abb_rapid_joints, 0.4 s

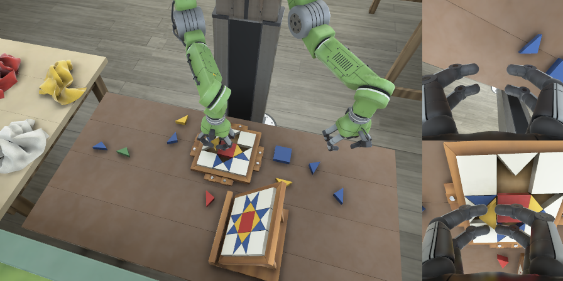R joints -31 1 22 69 142 113 84, 431 14 47, -1 -1 -100, 1 100 -1, 9, tips 19 -14 131, 18 11 130, -18 11 131, -18 -12 131. L joints 40 -27 58 60 144 112 -144, 351 422 79, 0 0 -100, 39 -92 0, 39, tips 18 27 131, 18 -28 131, -18 -28 130, -18 28 131. Torso joints 845. Base. Camera 950 181 914, -51 -18 -84, -27 96 -4
T_ROB_R: MoveAbsJ [-31.2,1.3,22.4,68.5,142.4,113.4,84.4], vmax, fine, tool0;
T_ROB_R: g_MoveTo 9.5;
T_ROB_R: Set_thumb [18.8,-14.5,130.8];
T_ROB_R: Set_index [18.4,11.0,130.5];
T_ROB_R: Set_middle [-18.4,11.2,130.8];
T_ROB_R: Set_ring [-18.4,-12.4,130.8];
T_ROB_L: MoveAbsJ [39.7,-26.8,58.3,60.5,143.6,111.9,-143.5], vmax, fine, tool0;
T_ROB_L: g_MoveTo 39.3;
T_ROB_L: Set_thumb [18.4,27.5,130.8];
T_ROB_L: Set_index [18.4,-27.8,130.7];
T_ROB_L: Set_middle [-18.4,-27.9,130.4];
T_ROB_L: Set_ring [-18.4,28.1,130.6];
Set_torso [844.8];
Set_base [0.0,0.0,0.0];

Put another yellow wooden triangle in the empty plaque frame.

T_ROB_R: MoveAbsJ [-31.3,1.6,21.7,68.4,143.5,111.8,85.6], vmax, fine, tool0;
T_ROB_R: g_MoveTo 0.0;
T_ROB_R: Set_thumb [18.6,-9.2,127.6];
T_ROB_R: Set_index [18.4,2.5,125.5];
T_ROB_R: Set_middle [-18.4,1.8,125.4];
T_ROB_R: Set_ring [-18.4,-2.4,124.7];
T_ROB_L: MoveAbsJ [39.8,-26.7,58.3,60.4,143.6,112.0,-143.6], vmax, fine, tool0;
T_ROB_L: g_MoveTo 39.6;
T_ROB_L: Set_thumb [18.4,27.3,130.8];
T_ROB_L: Set_index [18.4,-27.5,130.8];
T_ROB_L: Set_middle [-18.4,-27.4,130.5];
T_ROB_L: Set_ring [-18.4,27.7,130.7];
Set_base [-0.1,-0.1,0.0];
